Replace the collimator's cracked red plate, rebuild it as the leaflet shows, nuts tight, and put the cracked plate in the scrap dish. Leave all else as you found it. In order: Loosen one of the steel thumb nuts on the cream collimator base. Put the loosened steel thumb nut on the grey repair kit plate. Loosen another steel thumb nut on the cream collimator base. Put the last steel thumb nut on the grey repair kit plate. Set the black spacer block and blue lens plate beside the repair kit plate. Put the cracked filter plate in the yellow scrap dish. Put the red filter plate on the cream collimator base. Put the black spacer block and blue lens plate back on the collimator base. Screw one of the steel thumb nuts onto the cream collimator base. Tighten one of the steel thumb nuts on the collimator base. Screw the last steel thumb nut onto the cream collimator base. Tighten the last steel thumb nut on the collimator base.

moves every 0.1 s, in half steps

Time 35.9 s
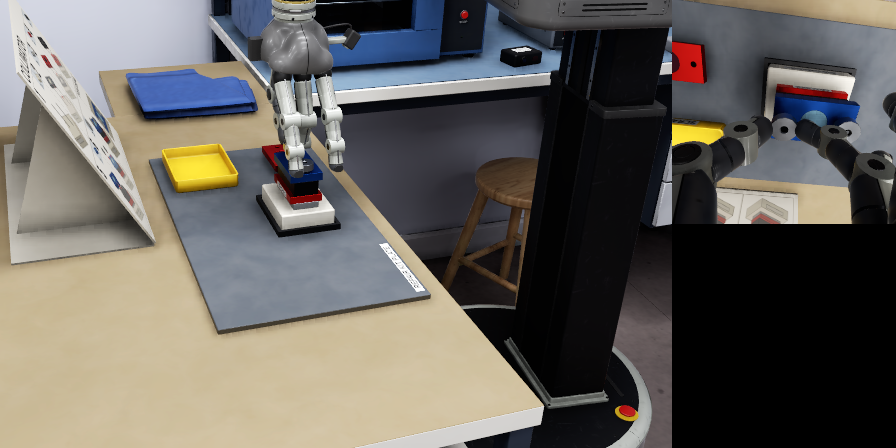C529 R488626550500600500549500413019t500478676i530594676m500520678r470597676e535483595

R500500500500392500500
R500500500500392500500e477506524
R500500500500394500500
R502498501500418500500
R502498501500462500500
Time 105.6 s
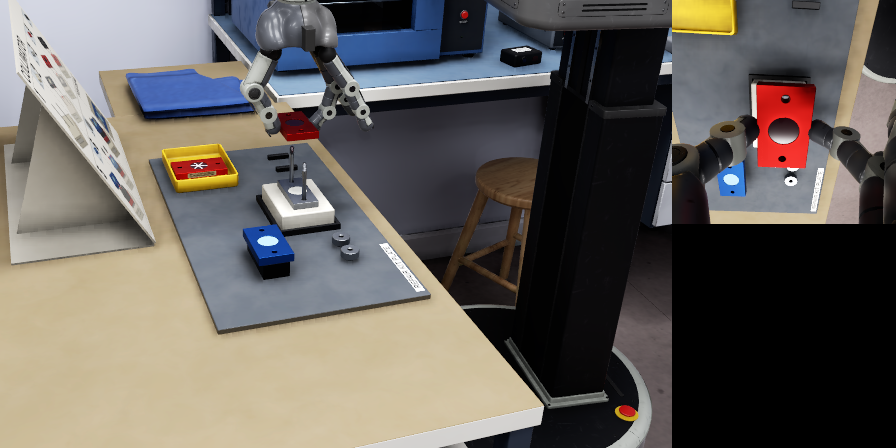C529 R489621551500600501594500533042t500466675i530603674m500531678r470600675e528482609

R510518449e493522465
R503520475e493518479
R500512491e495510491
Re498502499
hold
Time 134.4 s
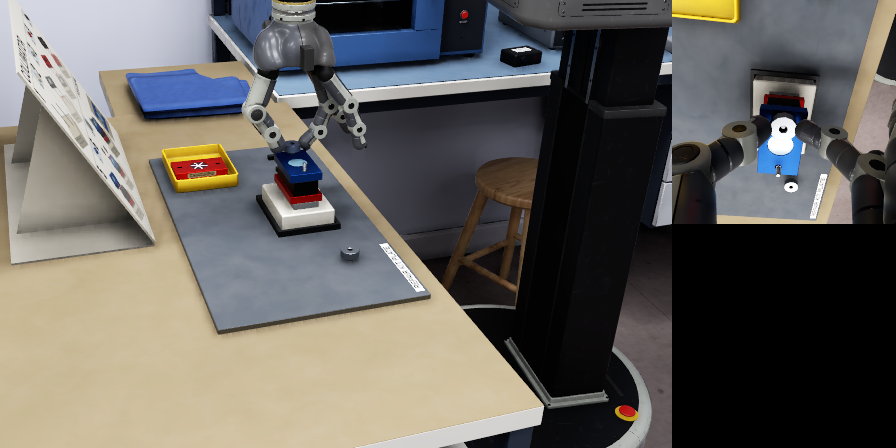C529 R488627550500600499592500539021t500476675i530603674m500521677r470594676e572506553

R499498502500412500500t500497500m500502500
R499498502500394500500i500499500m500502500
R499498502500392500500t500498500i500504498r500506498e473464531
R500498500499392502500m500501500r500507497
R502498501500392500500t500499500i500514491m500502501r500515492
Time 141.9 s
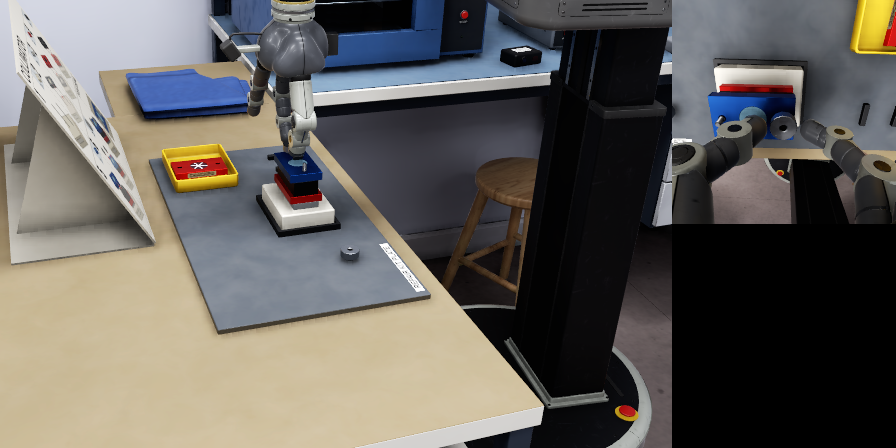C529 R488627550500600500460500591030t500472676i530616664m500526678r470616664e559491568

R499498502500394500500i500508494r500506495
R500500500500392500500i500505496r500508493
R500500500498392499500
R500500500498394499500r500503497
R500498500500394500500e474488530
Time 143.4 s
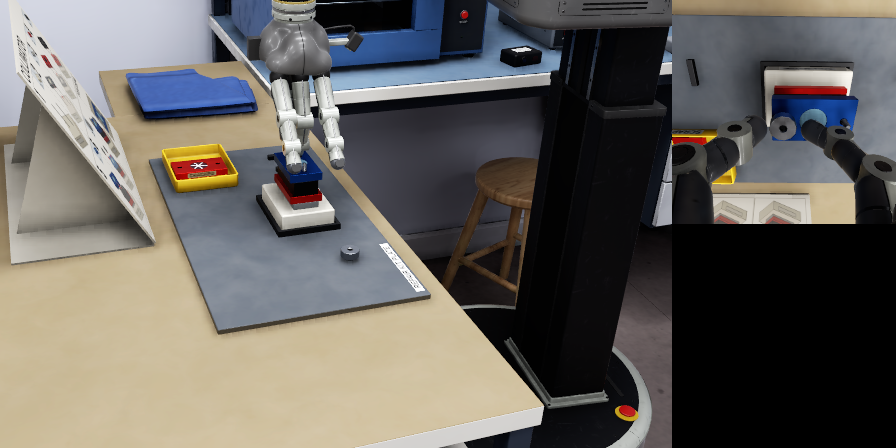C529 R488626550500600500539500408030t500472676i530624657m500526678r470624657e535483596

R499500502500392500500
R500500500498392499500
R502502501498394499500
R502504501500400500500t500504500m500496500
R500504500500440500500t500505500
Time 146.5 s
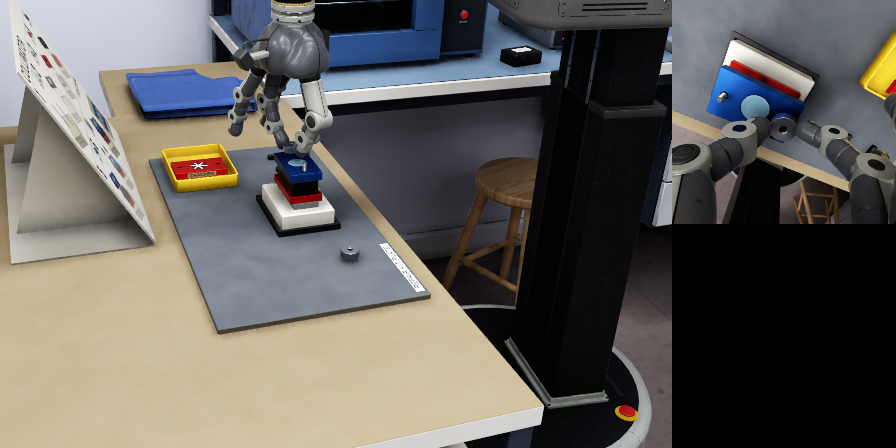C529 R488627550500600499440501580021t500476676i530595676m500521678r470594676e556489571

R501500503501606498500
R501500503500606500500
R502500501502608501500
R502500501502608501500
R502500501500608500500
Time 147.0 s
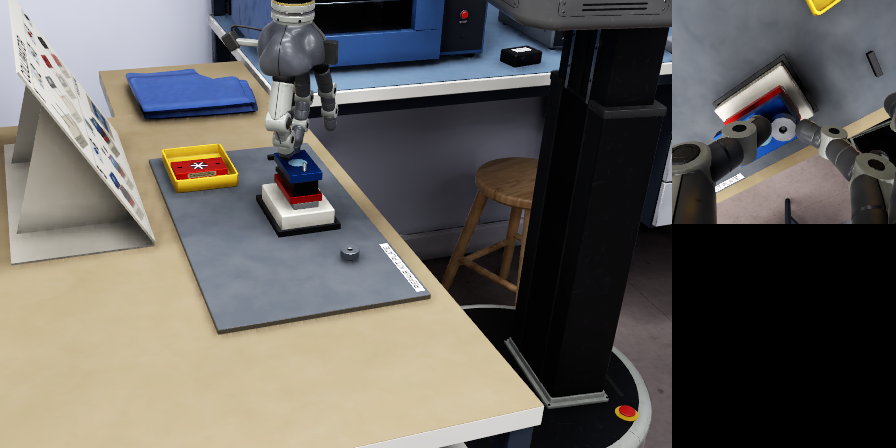C529 R488627550500600500539500592021t500476676i530595676m500521678r470594676e565497560

R502500501500606500500
R502500501501606498500
R502500501501600498500e532546467
R502500501500562500500
Rt500506498m500493497
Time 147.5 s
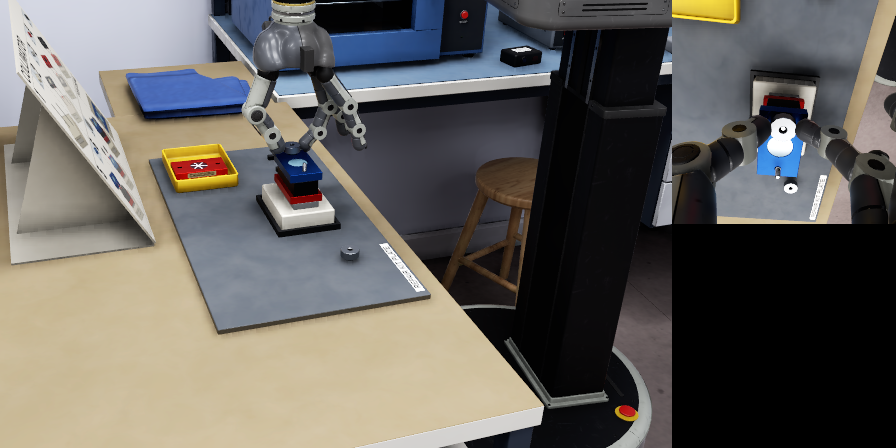C529 R488627550500600499593500537021t500476676i530595676m500520678r470594676e572507552

R500498500500502500500t500502499m500497499
R500498500500492500500t500499500m500501500
R502496501500452500500t500498500m500502500
R500496500500412500500t500497500m500503500
R499496502500394500500t500497500m500503500
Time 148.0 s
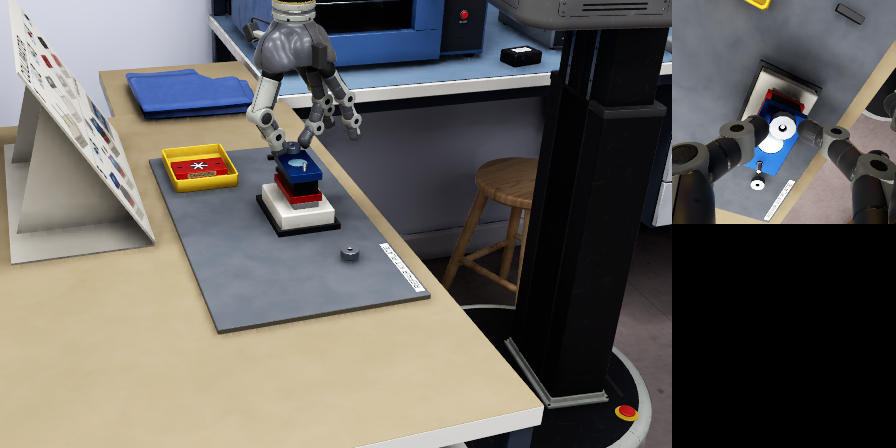C529 R488627550500600500567500574026t500474676i530595676m500523678r470594676e570503555

R499496502500392500500t500498500i500505497m500503500r500506497
R500498500500392500500i500516491r500517491
R498500499499392502500i500520488r500520489
R498500499499392502500i500518489m500501500r500519488
R499498502500394500500i500512492r500514490
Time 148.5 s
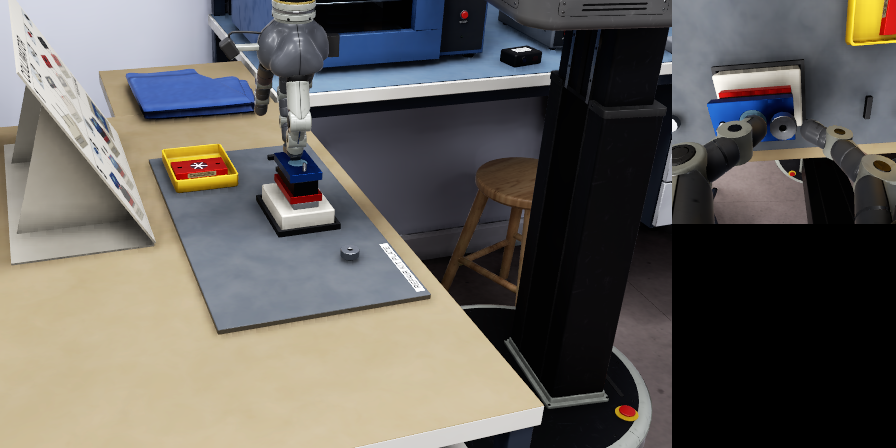C529 R488627550500600500469500595030t500472676i530615664m500526678r470615664e561493565

R500498500500394500500i500509493r500510492
R500498500498392499500i500508494r500507494
R500500500498394499500
R499500502500394500500
R500500500500394500500e474488530
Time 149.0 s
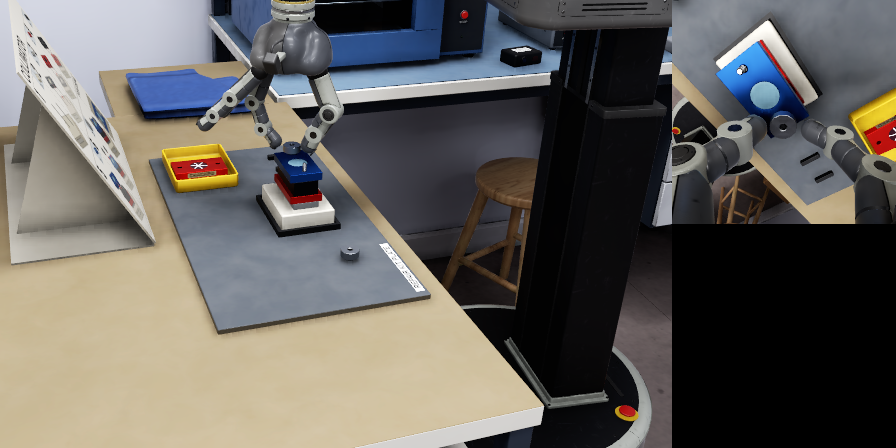C529 R487626550500600500402500521030t500472676i530625657m500526678r470624657e551486576

R501498498500394500500
R500500500500392500500
R499500502500392500500
R499500502500394500500
R503500499500394500500
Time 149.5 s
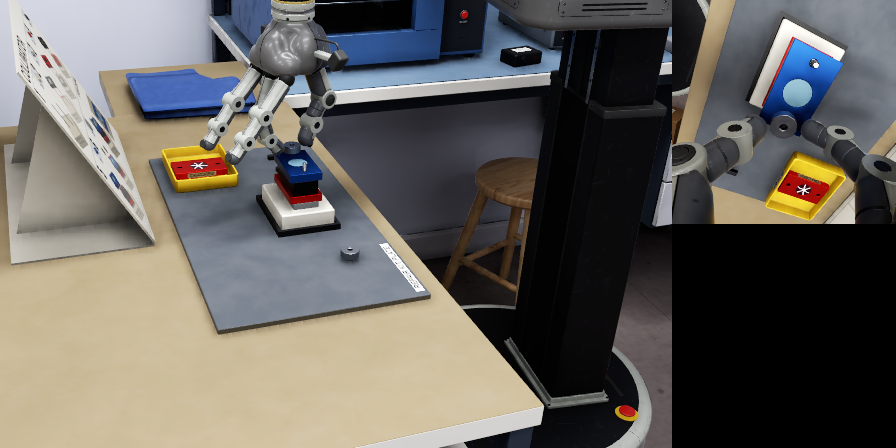C529 R488627550500600500432500426030t500472676i530625657m500526678r470624657e544484585

R501498498500394500500
R500498500500394500500
R499500502500394500500
R501500503500392500500e475500528
R502500501500392500500
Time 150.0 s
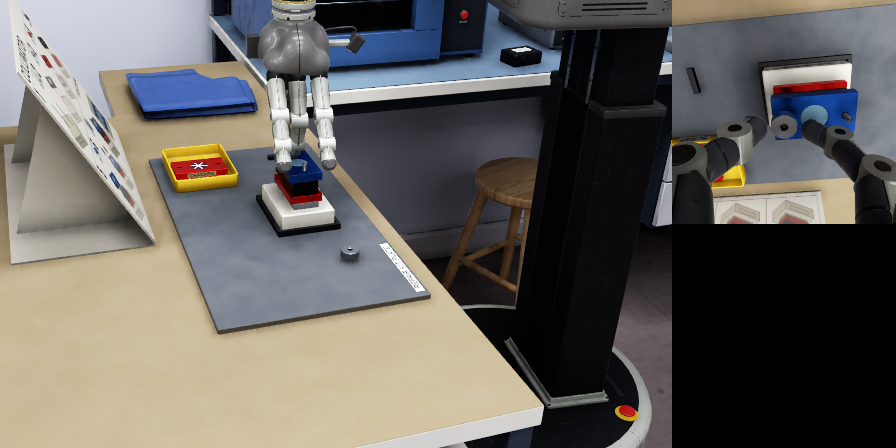C529 R488626550500600500530500405030t500472676i530625657m500526678r470624657e536483594

R500500500500394500500
R500502500500394500500
R500502500500394500500
R502502501500394500500
R500502500500400500500t500505500m500496500
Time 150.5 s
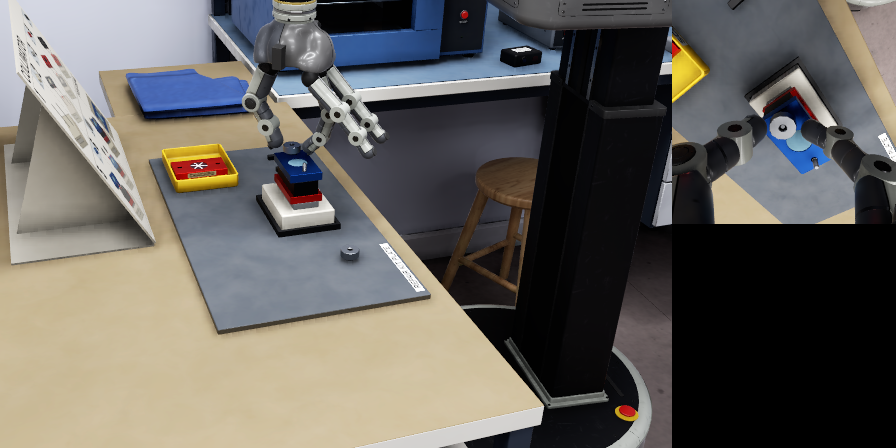C529 R488627550500600500597500477030t500472676i530625657m500526678r470624657e529484603

R499502502500438500500m500495500
R500502500t500505500
Rt500505500m500495500
Rt500502499m500498499
R500500500t500505498i500498502m500494498r500496504
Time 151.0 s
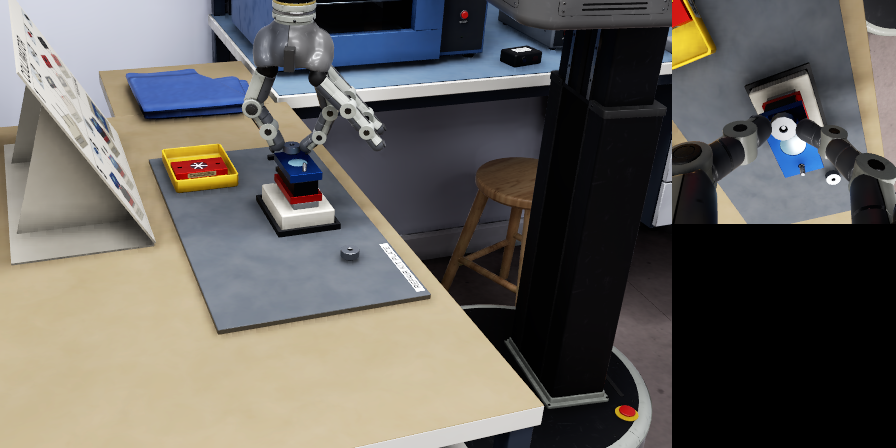C529 R488627550500600500600500494021t500476676i530625657m500521678r470624657e527485605

Rt500507497i500493506m500490496r500493506
R500500500500508500500i500490508m500489496r500493506
R500500500500546500500t500508497i500491507r500492506e512496484
R500500500498586499500i500492506r500492506
R501500498500606500500i500492505r500492506
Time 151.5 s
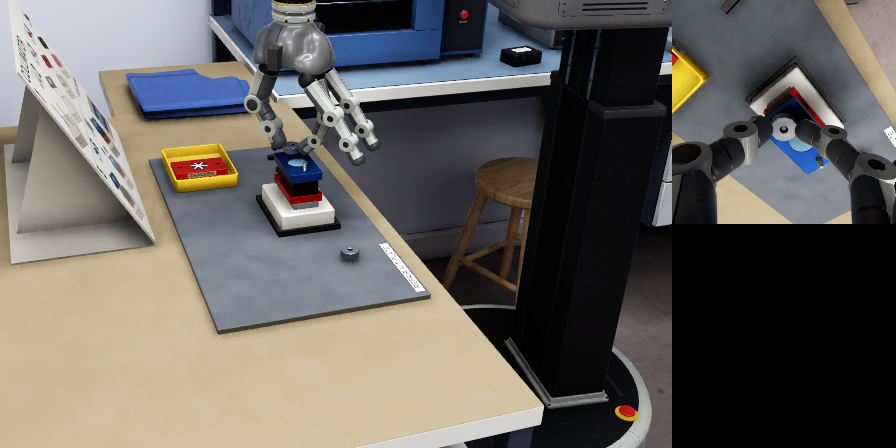C529 R488627550500600499587500451019t500478675i530613666m500520677r470614666e529485602

R501500498501608498500t500507498i500492505r500492505
R501500498501608498500i500492505r500492505e528496465
R501498498500608500500i500492505r500492505
R500498500500608500500i500492505r500492505
R500500500500608500500
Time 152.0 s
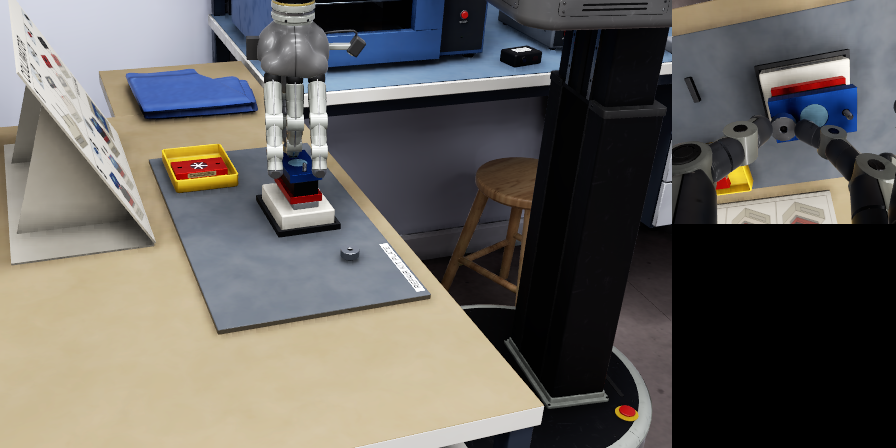C529 R488627550500600500501500400019t500477676i530601674m500520677r470602673e536484593

R498500499500606500500
R500500500500606500500
R500500500500608500500
R499500502501608498500
R499500502500606500500e532508462
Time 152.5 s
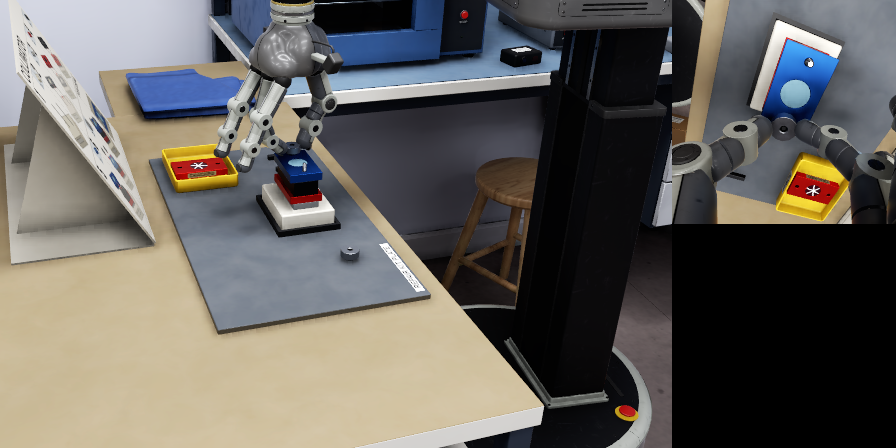C529 R488627550501600500414500449019t500477676i530599675m500520677r470600675e543484585

R499500502500606500500
R499498502500606500500
R499500502500608500500
R499500502502608501500
R499500502502608501500
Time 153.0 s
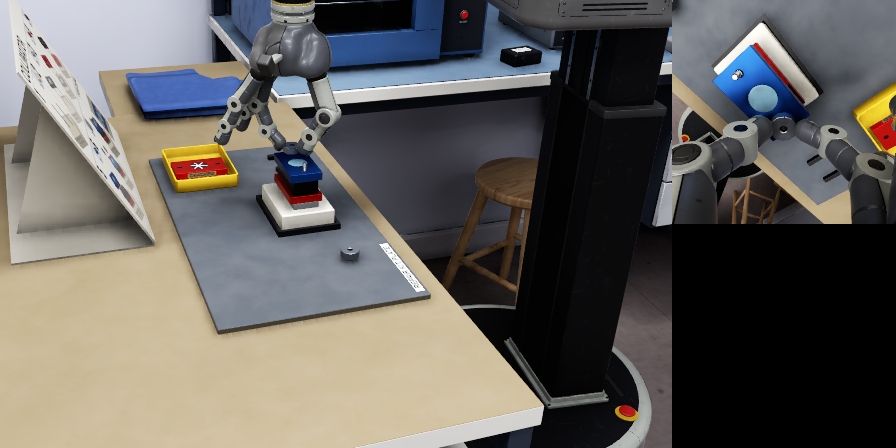C529 R488627550500600500412500548019t500477676i530599675m500520677r470600675e552487574

R499500502500606500500
R501500503500606500500
R501500503500608500500e537526460
R502500501500608500500
R502498501500606500500
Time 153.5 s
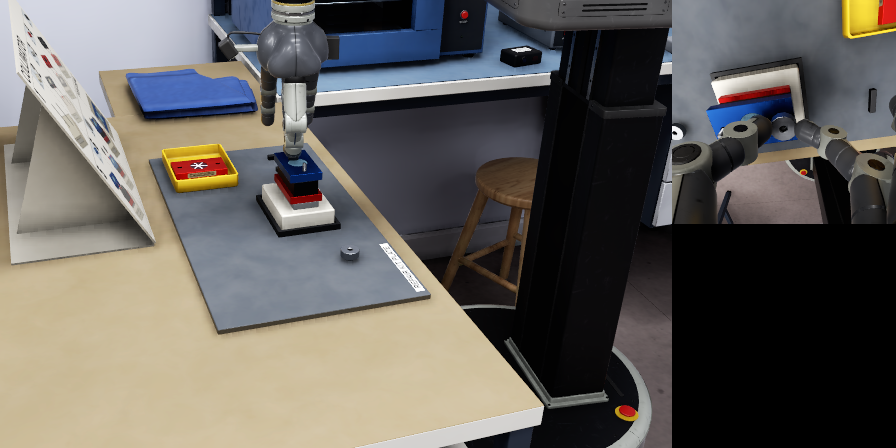C529 R488627550500600499498501600019t500477676i530599675m500520677r470600675e561494564

R501500503503606499500
R502500501503608499500
R502500501500608500500
R502500501500606500500
R502500501500598500500
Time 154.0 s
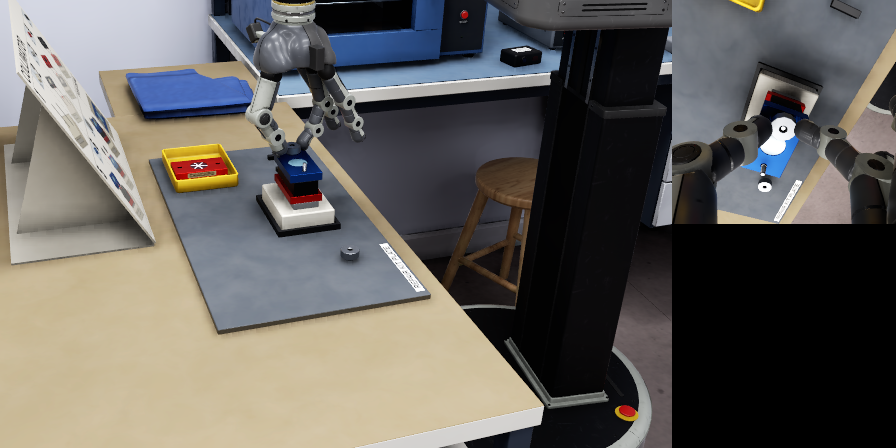C529 R488627550500600499585500553019t500477676i530599675m500520677r470600675e570504555

R500500500500562500500
R500498500t500506498m500493498
Rt500502499m500497499
R500496500500492500500t500499500m500501500
R500496500500454500500t500498500m500502500
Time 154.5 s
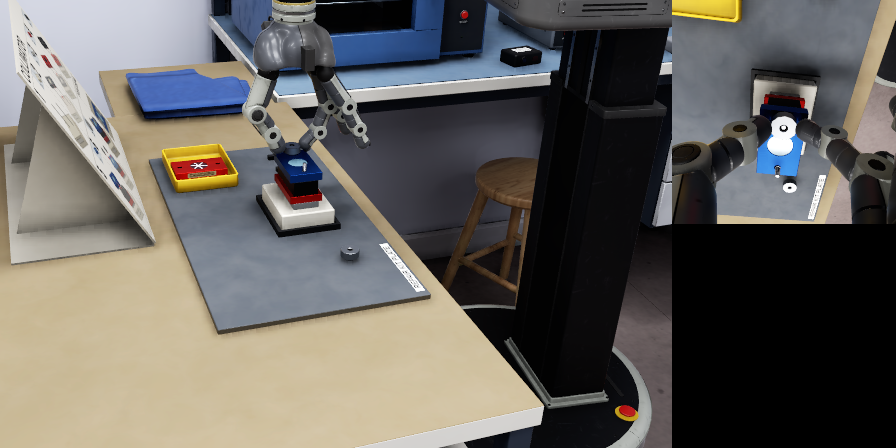C529 R488627550500600499590500543021t500476676i530599675m500521678r470600675e572506553

R499496502500412500500t500496500m500503500
R499498502500394500500t500496500m500503500e473464527
R500498500500392500500
R503498499500392500500i500509494m500502500r500509494
R499498502500392500500i500515491r500514491
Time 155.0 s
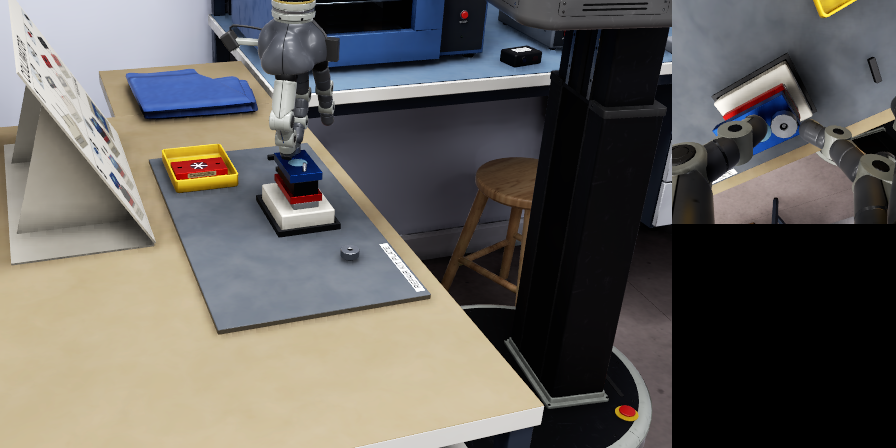C529 R488626550500600500511500599029t500472676i530603673m500524678r470603673e565496561

R499498502500392500500i500516490r500519487
R500498500500392500500i500515489m500501500r500516489
R500500500498394499500r500512491
R500500500498394499500i500505496
R500498500500394500500i500505496r500503497
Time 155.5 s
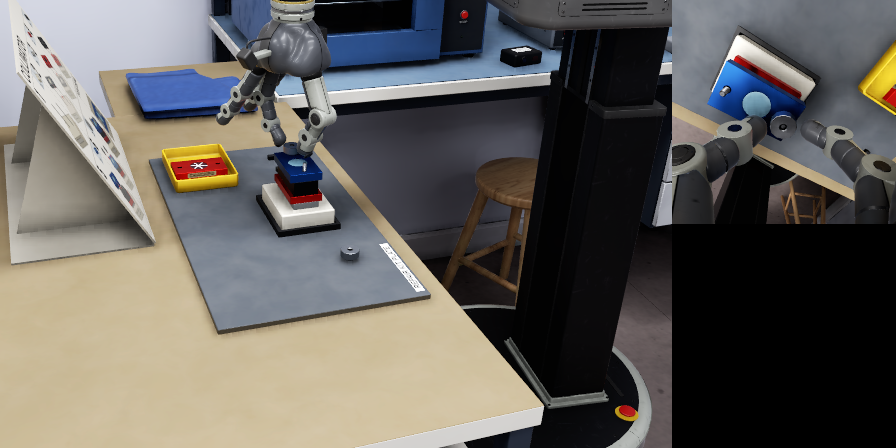C529 R488626550500600500419500559030t500472676i530617663m500526678r470623658e555489571

R500498500500394500500
R500500500500392500500i500505496r500501499
R500500500498392499500i500504496r500504496
R500500500498394499500e473490531
R500500500500394500500i500504496r500504496
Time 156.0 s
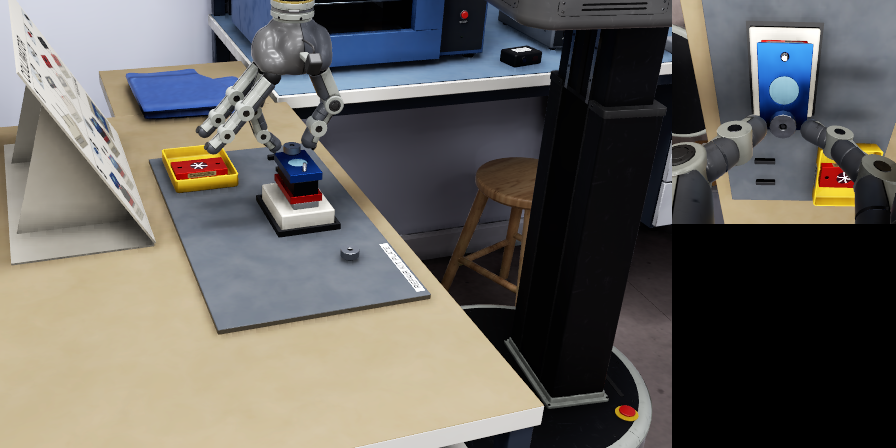C529 R488626550500600500408500460030t500472676i530621661m500526678r470622659e547485581

R500500500500394500500i500503497r500504496
R499500502500394500500
R499500502500392500500
R502498501500392500500i500503497
R501498498498394499500
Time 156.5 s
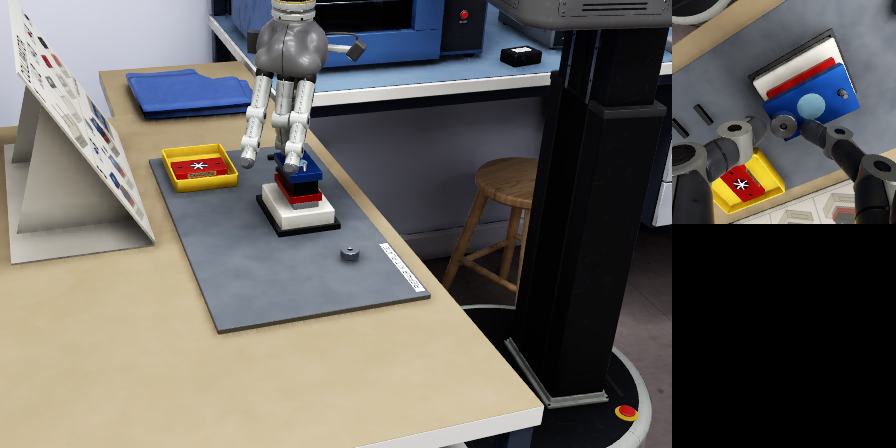C529 R488626550500600500489500401030t500472676i530619662m500526678r470622659e539483590

R500500500498394499500i500503497
R499500502500394500500i500503497
R502500501500394500500i500503497
R502500501500394500500i500506494e479504525
R499502502500392500500
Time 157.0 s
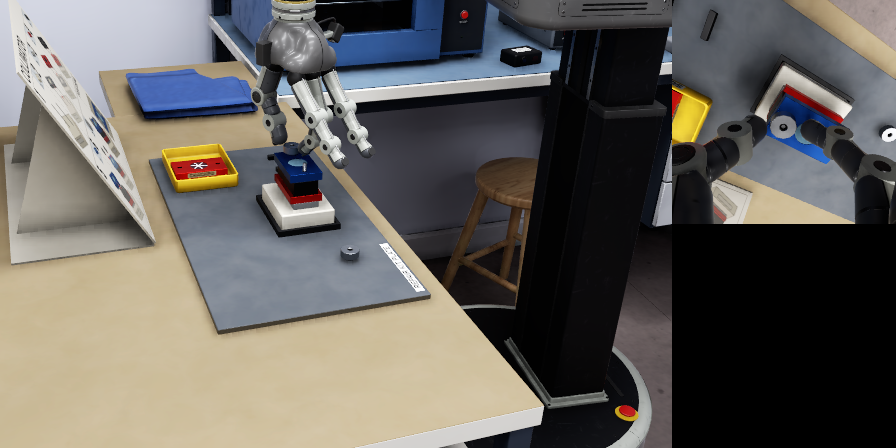C529 R488626550500600500580500440030t500472676i530618663m500526678r470622659e532484599

R500504500500392500500
R500504500500402500500t500504500m500496500r500503497
R500502500498440499500t500505500m500495500
R500502500t500505500
Rt500505500m500495500r500503497
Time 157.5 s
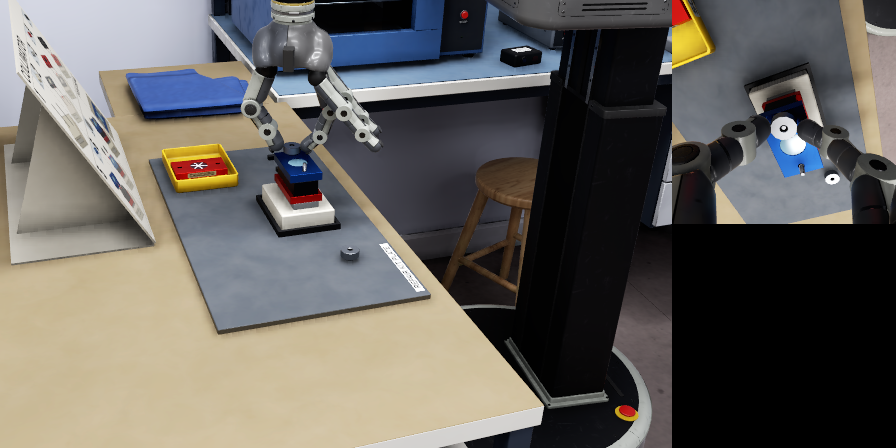C529 R488627550501600500600499495023t500476676i530619662m500522678r470621660e527486605

Rt500502499m500497499
Rt500504498i500503497m500493497r500501499
R500500500500500500500t500507497i500498501m500489496r500496503
R500500500500506500500i500495504r500493505
R500500500500544500500t500508498i500495504r500492506
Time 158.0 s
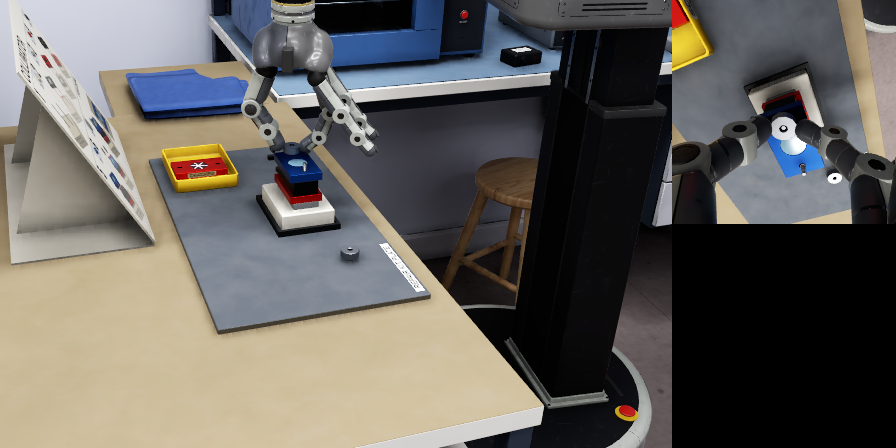C529 R488627550501600499599499488020t500477675i530612667m500520677r470612667e527486605

R502500501500582500500t500507498i500496503r500495503
R500500500502598501500m500490497r500499501
R500500500502602501500i500498502
R500500500500602500500e528494467
R500500500500600500500
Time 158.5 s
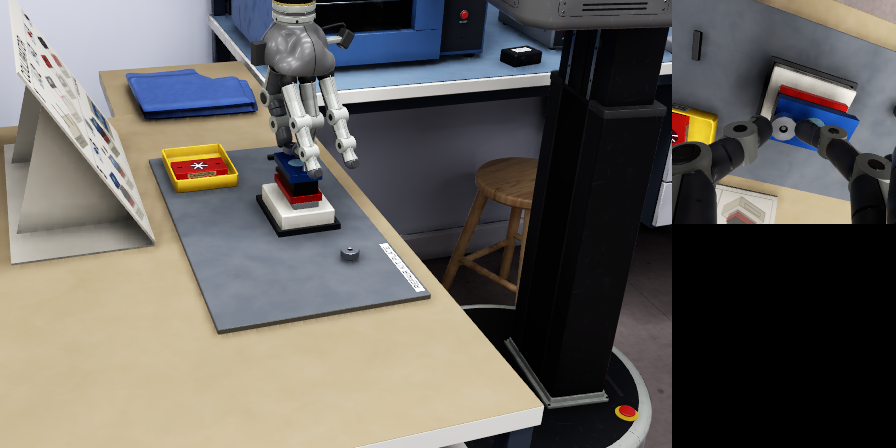C529 R488627550500600500548500412019t500477675i530608670m500520678r470608670e533484597

R500500500500600500500t500507498i500499500r500500499
R500500500500600500500
R500500500501600498500
R498500499501600498500
R498500499500600500500
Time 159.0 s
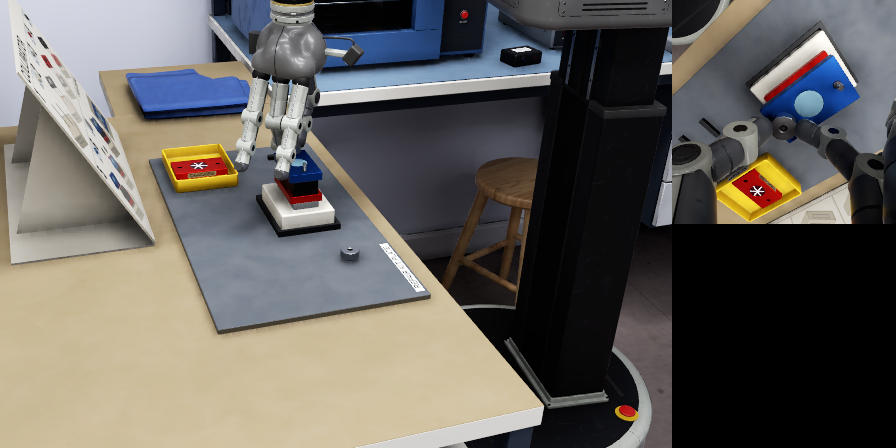C529 R488627550501600500454500411019t500477676i530602674m500520678r470602674e539484589

R500500500500600500500e530502466
R500500500500600500500
R500500500500600500500
R499500502500600500500
R499500502500602500500
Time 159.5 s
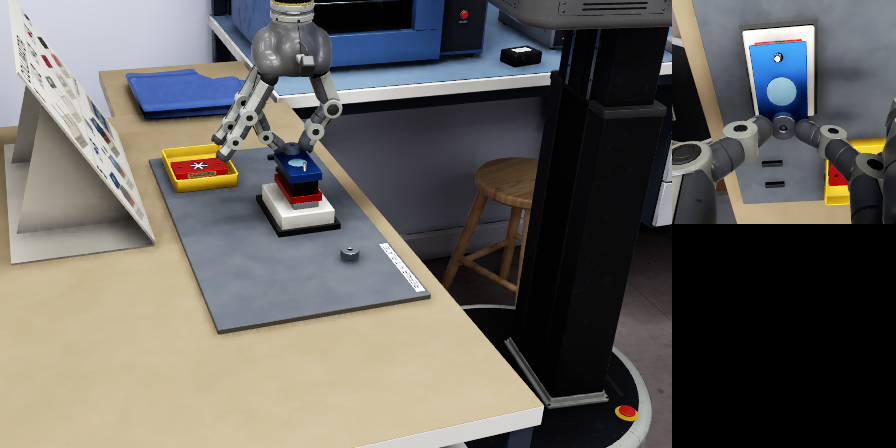C529 R488627550501600499401501488019t500477676i530602674m500520678r470602674e547485580

R499500502502600501500
R500500500502594501500
R500500500500558500500
hold
hold
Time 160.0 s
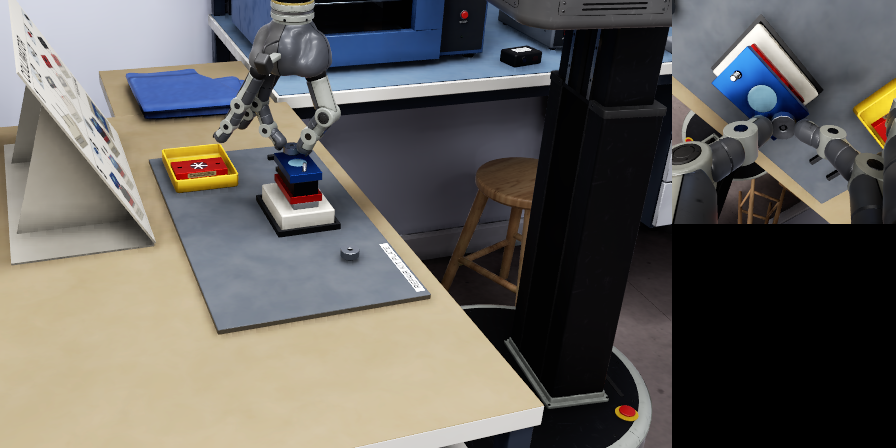C529 R488627550500600500409501542018t500478676i530602674m500519678r470602674e552487574

hold
R500502500500500500500t500511496i500507495m500484494r500507496
R500504500500504500500t500514495m500480492
R500502500500518500500i500507496r500506496
R500502500500534500500t500514495m500480492
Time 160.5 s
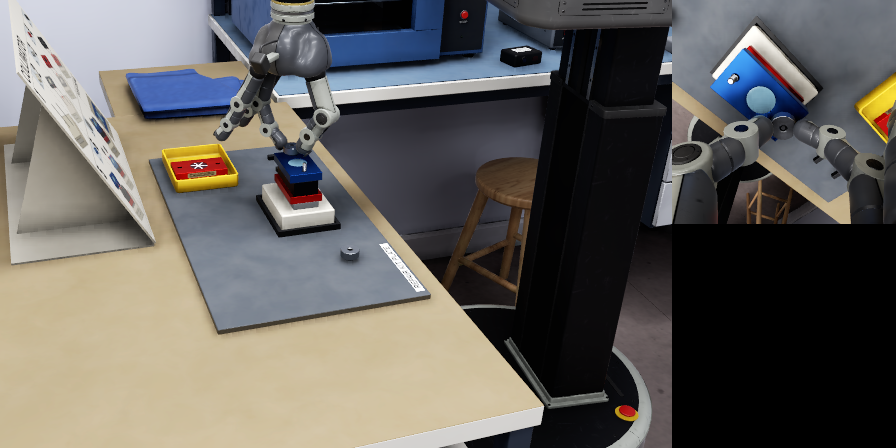C529 R488627550500600499414501550017t500478675i530603673m500519677r470606672e553488574

R499504502500540500500
R499502502500542500500i500503498r500503498e517512479
R500502500500542500500
R500504500502542501500
R499504502502542501500
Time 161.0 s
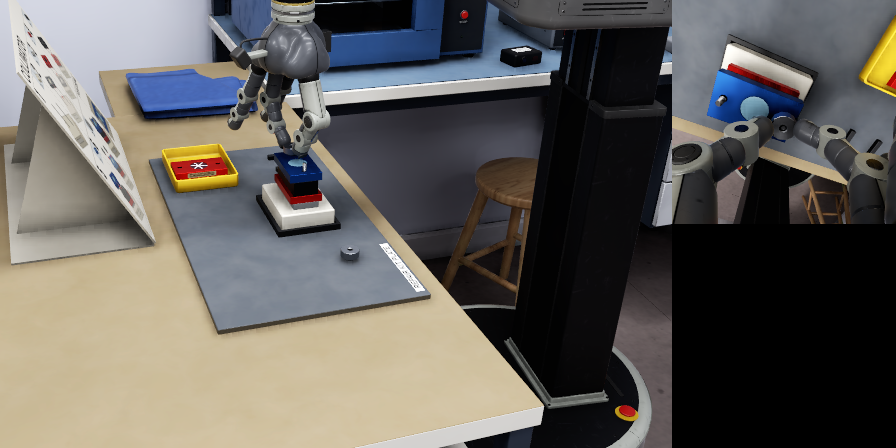C529 R488627550500600500440500580017t500478675i530605672m500519677r470605672e557490569

R499502502500542500500
R499502502500542500500
R500504500500542500500
R500502500500542500500
R501502503500542500500
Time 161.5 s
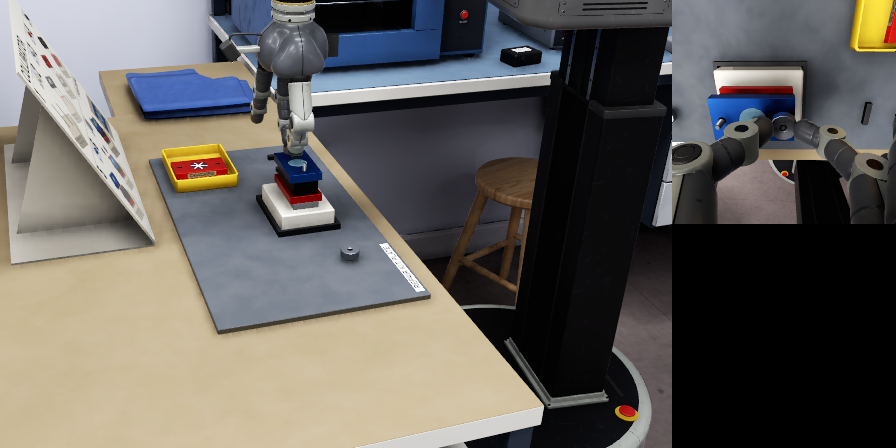C529 R488627550500600499476501597017t500478675i530605672m500519677r470605672e560492566

R500504500501542498500
R500504500501542498500
R502504501502542501500
R502504501502540501500
R502504501500524500500
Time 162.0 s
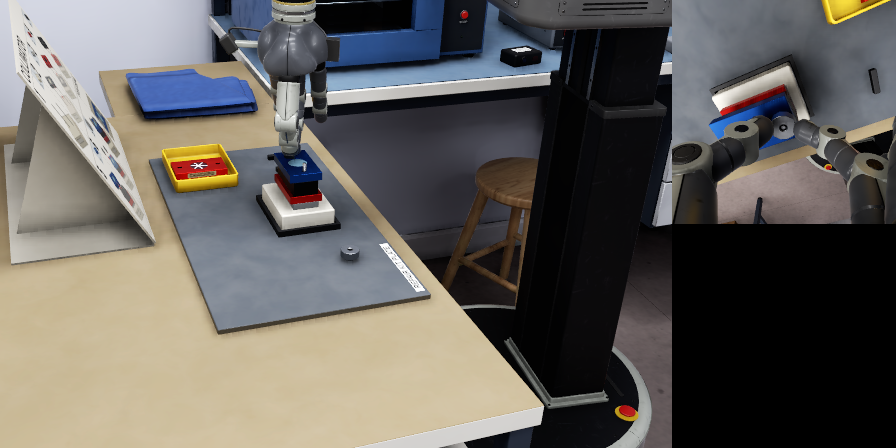C529 R488627550500600500512500599017t500478675i530605672m500519677r470605672e564496562

R499504502500510500500
hold
hold
R500500500500500500500
hold
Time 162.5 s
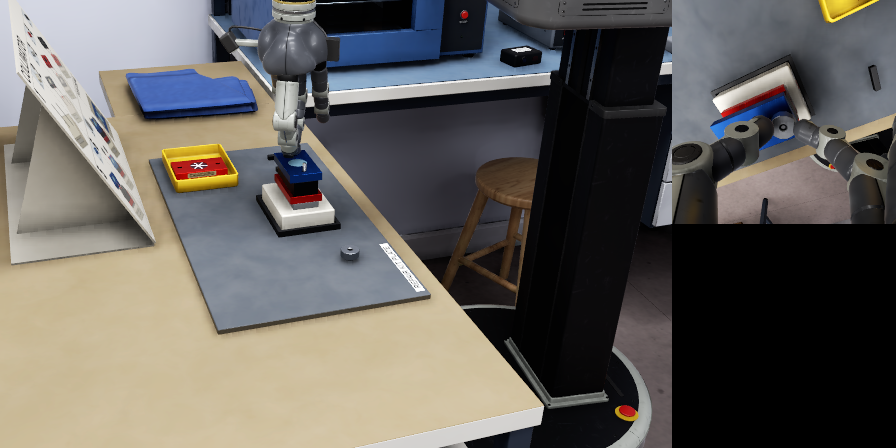C529 R488627550500600499514501599016t500479675i530605672m500519677r470605672e564496562

Rt500512496m500482493
Rt500508497i500504497m500488495r500504497
R500500500500500500500t500504499i500506496m500493498r500506496
Rt500503499i500509494m500494498r500509494
Ri500510493r500510493
Ri500508494r500508494
Ri500505496m500494498r500505496
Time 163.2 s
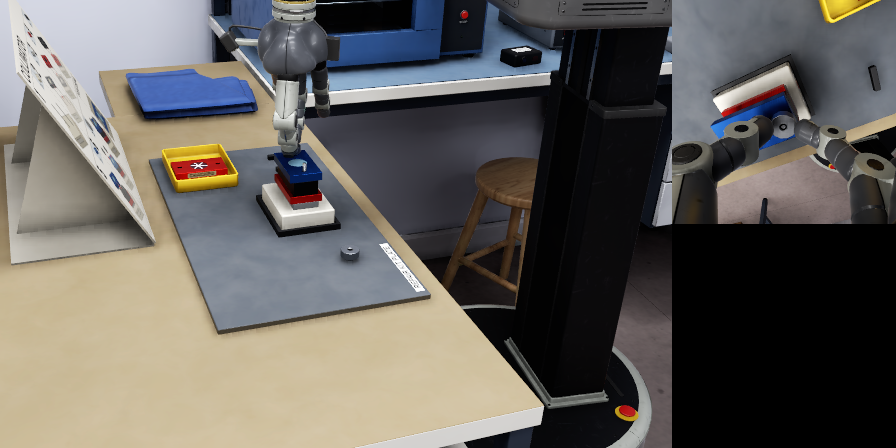C529 R488627550500600499513501599018t500478675i530614666m500519678r470614666e564495562

Rt500502499i500501500m500497499r500501500
Rt500499500i500498502m500501500r500497502
Rt500498500m500502500
Rt500497500m500503500
Rt500496500m500504500
Rt500494500i500504497m500506500r500504497
Ri500508494r500508494
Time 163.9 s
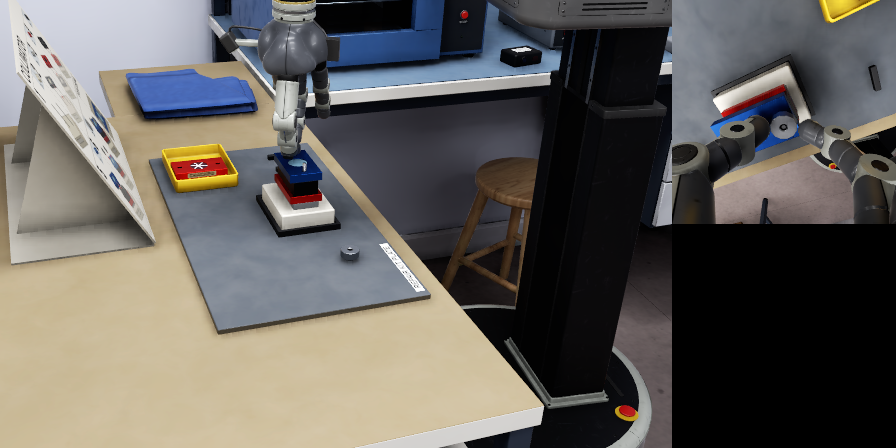C529 R488627550500600499514501599027t500474676i530613667m500524678r470612667e564495562

Ri500510492r500510492
Ri500508493r500508493
Ri500505495r500505495
Rr500505496
Ri500505496r500503497
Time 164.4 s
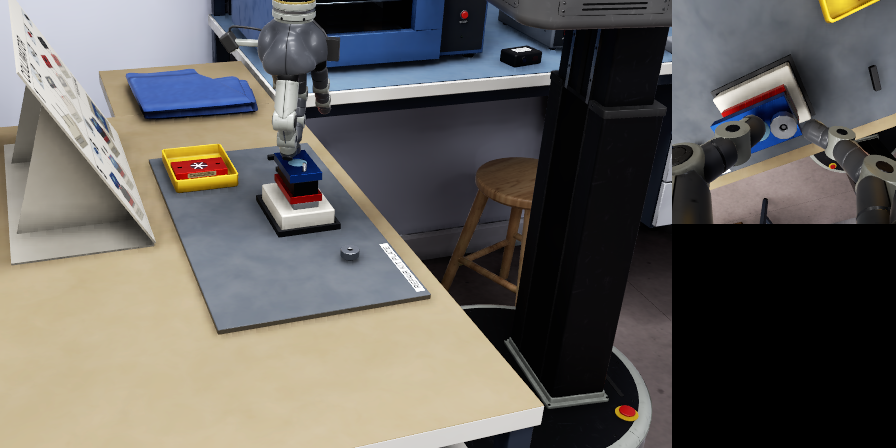C529 R488627550500600499514501599033t500471676i530619662m500527678r470620661e564495562

Ri500503497
Rr500505496
Ri500505496r500503497
R500494500i500503497r500506495
R499484502501502498500i500503497
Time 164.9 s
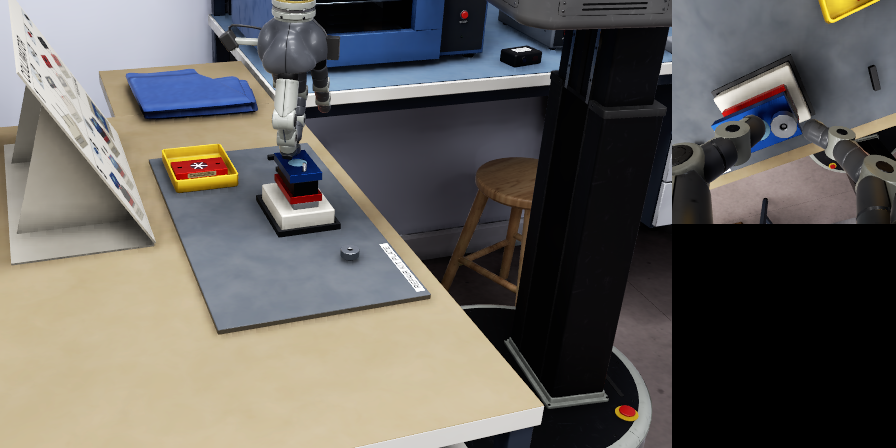C529 R488626550500600499514501599033t500471676i530620661m500527678r470620661e564495562

R502478501501484498500i500505496
R504478497500456500500t500498500i500503497m500501500r500503497
R506482492500434500500i500503497
R509484482500420500500i500505496
R514488471500414500500i500505496m500501500r500503497
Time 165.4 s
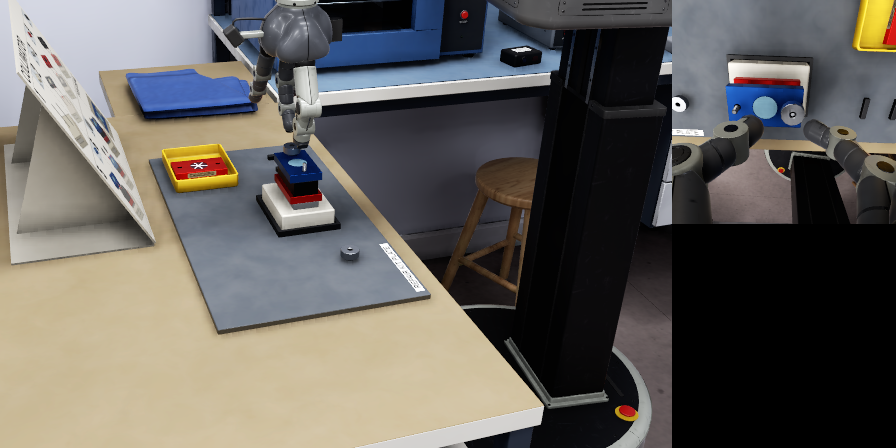C529 R489621547500600500460500592036t500469676i530619662m500528678r470622660e563489567

R520492463500414500500i500505496
R525496459500414500500i500505496
R526498457500414500500
R525498459498414499500
R523498462498414499500
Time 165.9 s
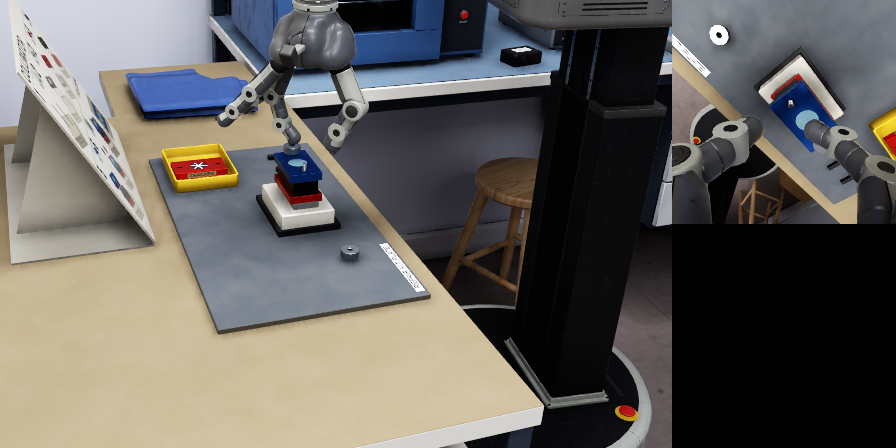C529 R496620536500600500405500531037t500469676i530623659m500529678r470622659e560485572

R521498461500414500500i500502498
R521500461500414500500e494500504
R523500462500414500500
R522500464500414500500
R520498463498416499500i500503497
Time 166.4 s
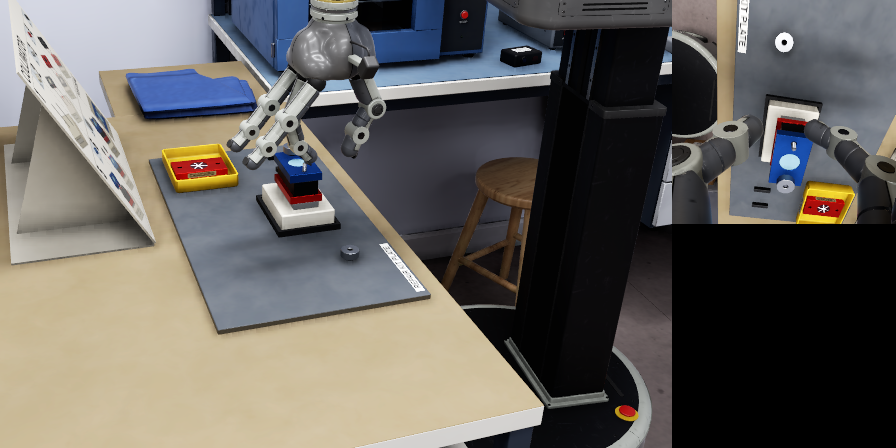C529 R502620525500600500414500449037t500469676i530623659m500529678r470622659e558485574

R521500461498416499500
R520502463500414500500
R521504466500414500500
R520508469500414500500
R515512474500414500500
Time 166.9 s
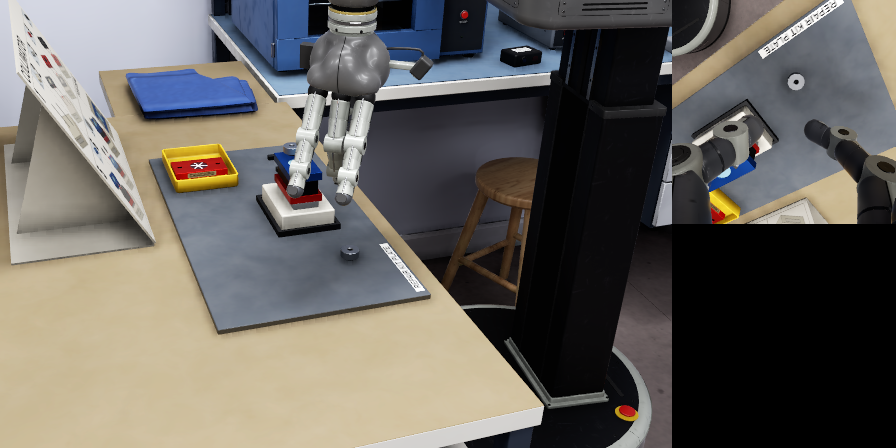C529 R508621516500600500480500402037t500469676i530622659m500529678r470622659e553486575

R513518478498414499500
R512522481498414499500e478516500
R506526487499414502500
R505532489499414502500
R504536493498414499500
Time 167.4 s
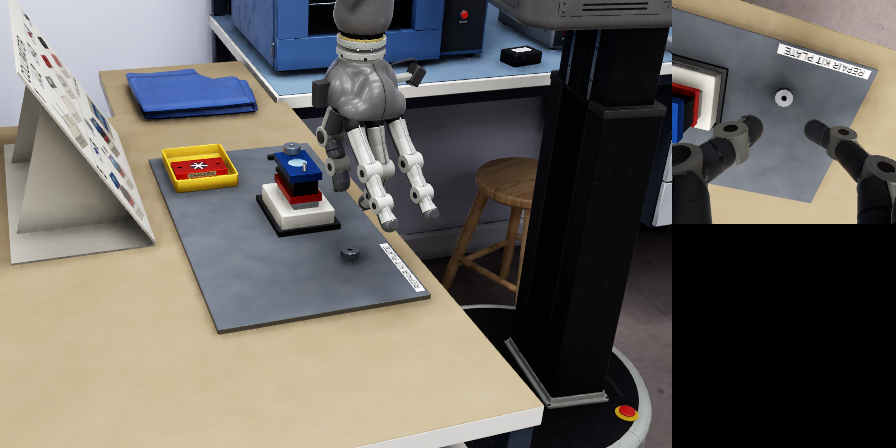C529 R510628511500600500560500420037t500469676i530622659m500529678r470622659e546491575

R501540498498414499500
R500542500500414500500
R502544501500414500500
R500538500497426501500
R500528500497446501500
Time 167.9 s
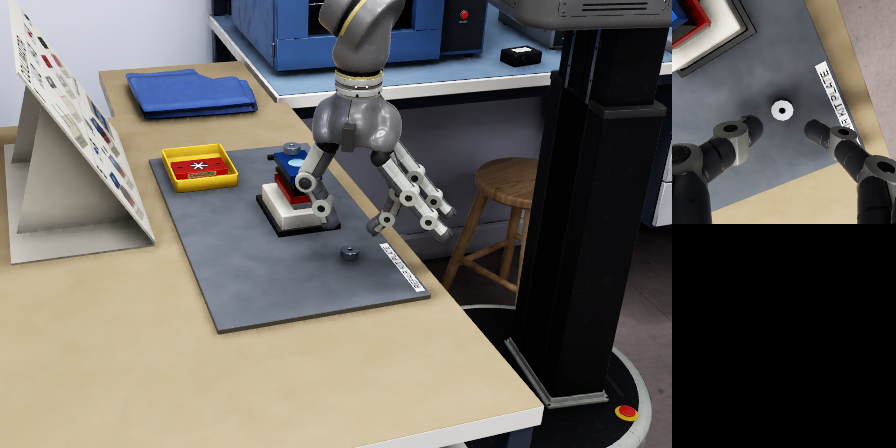C529 R510639511500600500599500485037t500469676i530622659m500529678r470622659e536500576

R500516500500468500500
R501506498500486500500
R500500500
hold
hold
